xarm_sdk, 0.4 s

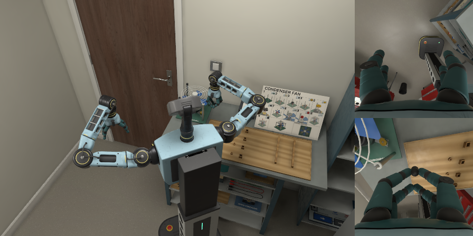R 446 -348 210, -4 1 -100, -74 -67 2, 10, tips 18 -11 131, 19 15 131, -19 6 129, -19 -7 128. L 339 322 313, 0 0 -100, 0 -100 0, 112, tips 19 66 131, 19 -66 131, -19 -66 131, -19 66 131. Base. Camera -838 340 1457, 69 -23 -69, -35 -94 -4
right.set_servo_cartesian([446.1, -347.6, 210.1, 178.8, 1.8, -48.0])
right.set_gripper_position(73)
right.move_thumb(18.3, -10.7, 131.2)
right.move_index(18.6, 15.2, 131.3)
right.move_middle(-18.6, 5.9, 128.5)
right.move_ring(-18.6, -6.6, 128.3)
left.set_servo_cartesian([339.5, 321.5, 313.4, -179.9, 0.1, 0.0])
left.set_gripper_position(850)
left.move_thumb(18.6, 66.1, 131.1)
left.move_index(18.6, -66.1, 131.0)
left.move_middle(-18.6, -66.1, 131.0)
left.move_ring(-18.6, 66.1, 131.0)
base.move(0.0, 0.0, 0.0)

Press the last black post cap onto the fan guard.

right.set_servo_cartesian([512.7, -289.6, 216.8, 179.4, 1.4, -48.0])
right.set_gripper_position(0)
right.move_thumb(18.3, -1.5, 127.5)
right.move_index(18.6, 1.0, 125.6)
right.move_middle(-18.6, 0.4, 126.0)
right.move_ring(-18.6, -1.2, 125.8)
left.set_servo_cartesian([339.4, 322.3, 313.3, -180.0, 0.1, 0.0])
